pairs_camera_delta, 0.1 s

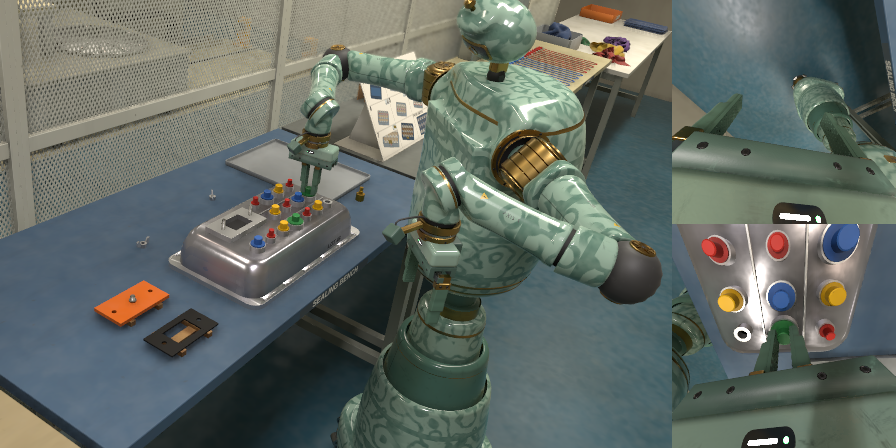R -67 -89 1644, -14 86 48, -92 -30 26, 16. L 144 122 1130, -15 86 48, -22 -50 84, 110. Base. Camera 839, 15 -86 -48

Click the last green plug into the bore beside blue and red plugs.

R: position x=+0 y=-1 z=-1 grip=+12 | L: position x=+0 y=+0 z=+0 | base forward=+0 left=+0 turn_left=+0.0
